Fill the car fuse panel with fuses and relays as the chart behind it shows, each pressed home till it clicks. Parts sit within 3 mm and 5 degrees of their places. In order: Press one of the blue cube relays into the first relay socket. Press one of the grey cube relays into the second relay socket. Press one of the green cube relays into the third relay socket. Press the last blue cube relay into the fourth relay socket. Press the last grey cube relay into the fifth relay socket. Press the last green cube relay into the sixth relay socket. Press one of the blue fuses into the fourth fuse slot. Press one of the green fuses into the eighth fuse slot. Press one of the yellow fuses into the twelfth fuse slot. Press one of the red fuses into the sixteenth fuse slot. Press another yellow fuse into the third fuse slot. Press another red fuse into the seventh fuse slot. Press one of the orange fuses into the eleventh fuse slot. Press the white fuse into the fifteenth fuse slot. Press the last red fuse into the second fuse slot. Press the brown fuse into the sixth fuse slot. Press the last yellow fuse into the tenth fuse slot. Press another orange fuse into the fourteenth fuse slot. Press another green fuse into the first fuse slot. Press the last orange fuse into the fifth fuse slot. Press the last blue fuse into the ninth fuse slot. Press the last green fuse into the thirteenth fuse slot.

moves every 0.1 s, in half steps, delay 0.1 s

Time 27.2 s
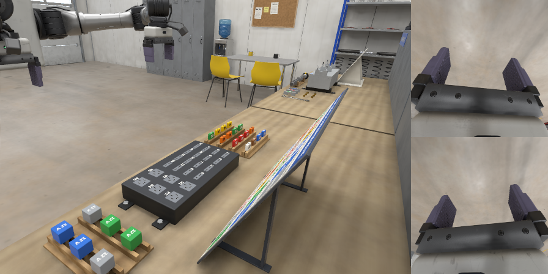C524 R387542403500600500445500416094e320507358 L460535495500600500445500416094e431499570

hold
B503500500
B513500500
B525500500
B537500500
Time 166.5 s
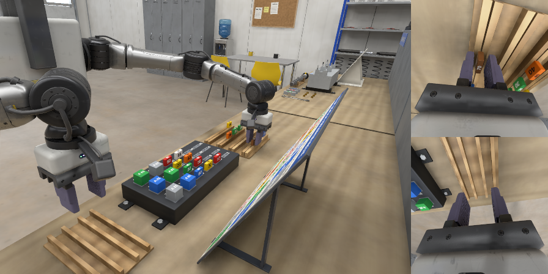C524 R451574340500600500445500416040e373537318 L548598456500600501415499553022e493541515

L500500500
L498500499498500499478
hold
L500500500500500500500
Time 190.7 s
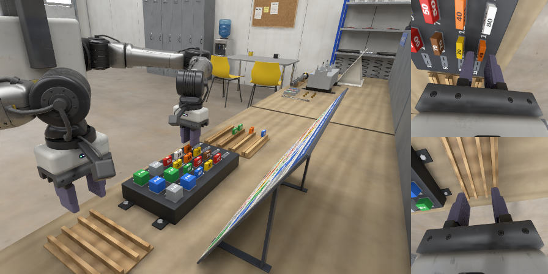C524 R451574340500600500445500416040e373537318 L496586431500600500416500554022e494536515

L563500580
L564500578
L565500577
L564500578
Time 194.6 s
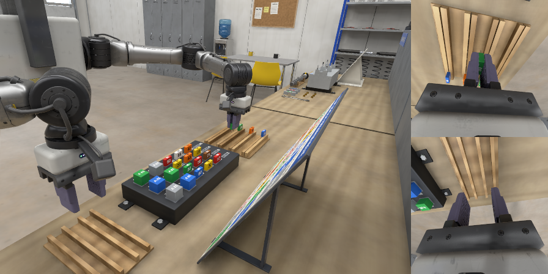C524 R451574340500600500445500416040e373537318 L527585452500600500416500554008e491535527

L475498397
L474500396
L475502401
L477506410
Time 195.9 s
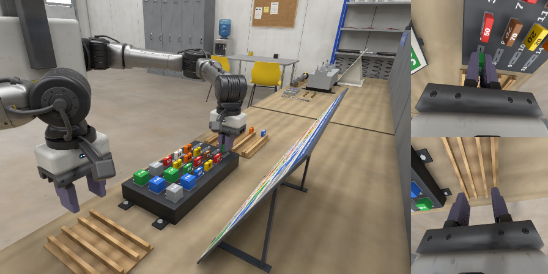C524 R451574340500600500445500416040e373537318 L520588422500600500416500554008e494538500

L498508499
L498512499
L500514500e500496500
Le500498500
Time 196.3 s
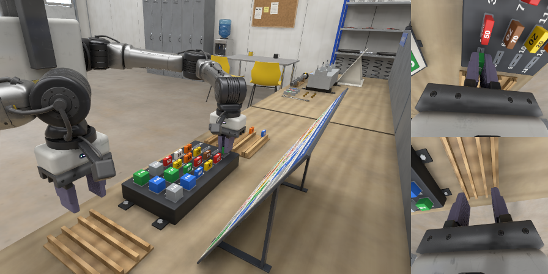C524 R451574340500600500445500416040e373537318 L520590422500600500416500554008e494538499

hold
hold
hold
L500514500
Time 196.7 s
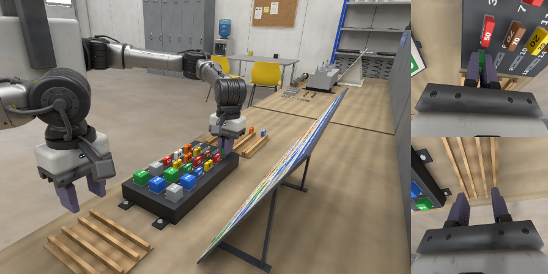C524 R451574340500600500445500416040e373537318 L520591422500600500416500554008e494538499

L500524500
L502528501
L501528503
L501526503
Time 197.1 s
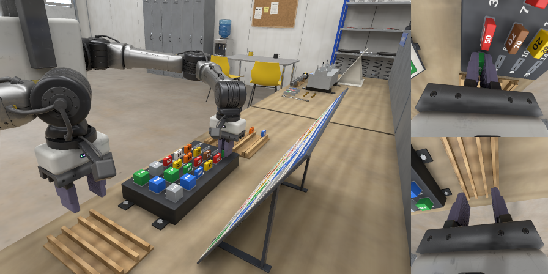C524 R451574340500600500445500416040e373537318 L520592422500600500416500554008e494539499

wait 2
L499516502
L499504502
L500500500
L502496501
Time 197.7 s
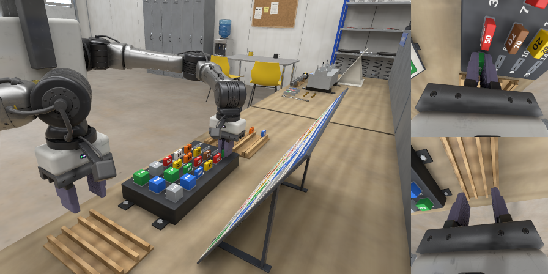C524 R451574340500600500445500416040e373537318 L520592422500600500416500554008e494539499

hold
hold
L500496500500500500514
hold
hold
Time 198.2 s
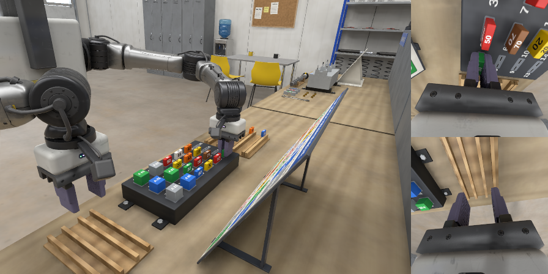C524 R451574340500600500445500416040e373537318 L520592422500600500416500554008e494539499

hold
hold
hold
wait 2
L503482507
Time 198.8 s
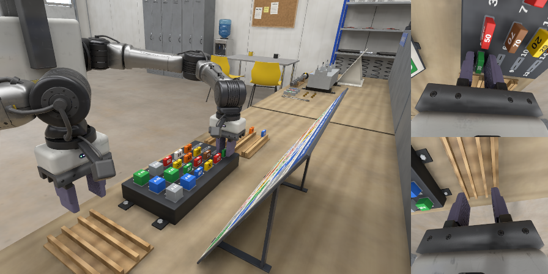C524 R451574340500600500445500416040e373537318 L520592422500600500416500554022e494539499

L509464515
L523468543
L538484571e501486555
L544494587e498488567
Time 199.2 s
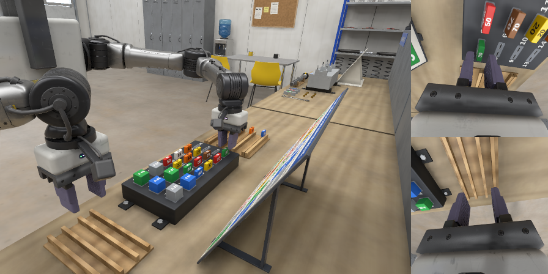C524 R451574340500600500445500416040e373537318 L523586428500600500416500554022e494536507

L546498588
L546502588
L546500588
L548502589
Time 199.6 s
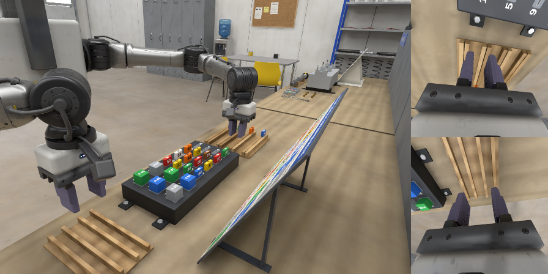C524 R451574340500600500445500416040e373537318 L533586447500600500416500554022e493536520

L548500589
L548500589e486494548
L546500588e487494544
L544506584e488498537
